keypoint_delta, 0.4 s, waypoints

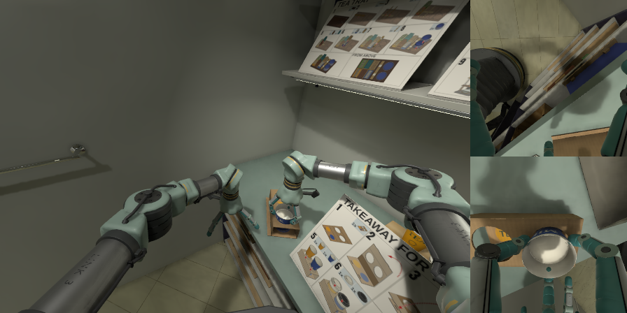R 202 573 464, 0 100 0, -60 0 -80, 70, tips 0 -42 146, 37 21 146, -38 22 147. L -17 623 465, 0 100 1, -16 -1 99, 142, tips 0 109 127, 93 -54 131, -95 -55 129. Base. Camera 657, 0 55 84, 100 0 0

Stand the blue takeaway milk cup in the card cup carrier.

R501502500501500504495500496t500498500i502501500m498501500 L500501501501499499501499499t500500501i503498498m500500500 B499500500
